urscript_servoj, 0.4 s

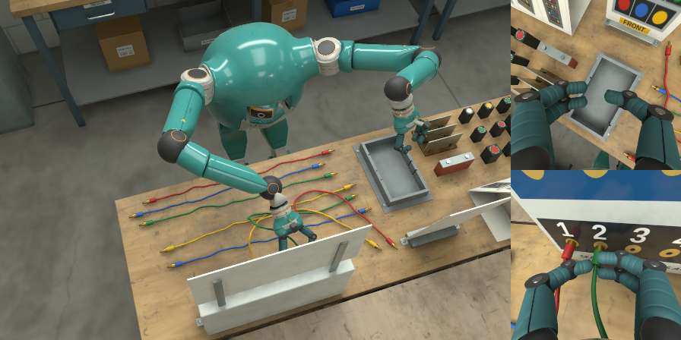R joints 133 57 -108 99 -132 44 -1, 704 -79 971, 80 20 -57, 21 -98 -4, 5, tips 0 -13 130, 12 9 130, -12 9 129. L joints 113 85 -50 110 -96 115 -20, 508 345 1094, 35 31 -88, 42 -89 -15, 22, tips 0 20 130, 12 -19 131, -12 -19 131. Torso joints 385. Base. Camera 1146 -378 2390, -47 16 -87, 31 95 0
servoj([2.3226, 1.0000, -1.8784, 1.7346, -2.3013, 0.7669, -0.0197]) # right
rq_move(245) # right
set_thumb([0.000, -0.013, 0.130]) # right
set_index([0.012, 0.009, 0.130]) # right
set_middle([-0.012, 0.009, 0.129]) # right
servoj([1.9729, 1.4796, -0.8641, 1.9177, -1.6814, 2.0130, -0.3558]) # left
rq_move(211) # left
set_thumb([0.000, 0.020, 0.130]) # left
set_index([0.012, -0.019, 0.131]) # left
set_middle([-0.012, -0.019, 0.131]) # left
set_torso([0.385])
set_base([0.000, 0.000, 0.0000])

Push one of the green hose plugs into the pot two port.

servoj([2.3121, 0.9788, -1.8800, 1.6659, -2.2799, 0.7348, -0.0571]) # right
rq_move(255) # right
set_thumb([0.000, -0.009, 0.127]) # right
set_index([0.012, 0.007, 0.129]) # right
servoj([1.9713, 1.4760, -0.8668, 1.9105, -1.6858, 2.0105, -0.3605]) # left
rq_move(210) # left
set_index([0.012, -0.019, 0.130]) # left
set_middle([-0.012, -0.020, 0.130]) # left
